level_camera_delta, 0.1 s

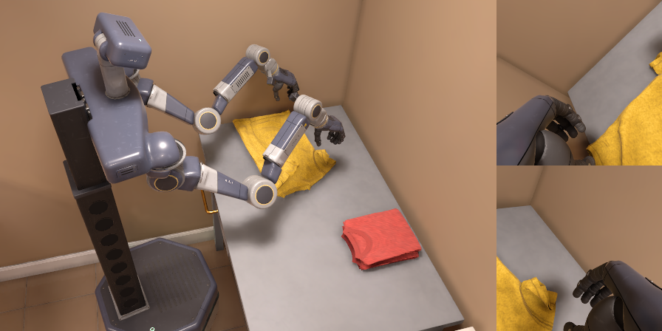R 271 1200 1250, -1 100 -1, 84 2 54, 34, tips 15 22 124, 21 71 125, 4 71 125, -12 72 121, -28 74 109. L 144 1220 1510, -4 100 8, -98 -2 -19, 34, tips 15 -22 124, 21 -71 125, 4 -71 125, -13 -72 122, -28 -74 109. Base. Camera 2180, 0 73 68, 100 0 0

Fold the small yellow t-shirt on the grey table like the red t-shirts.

R504498498500499498500t500500500i500500500m500500500r500500500l500500500 L505499500500501498499t500500500m500500500r500500500l500500500 B500500500
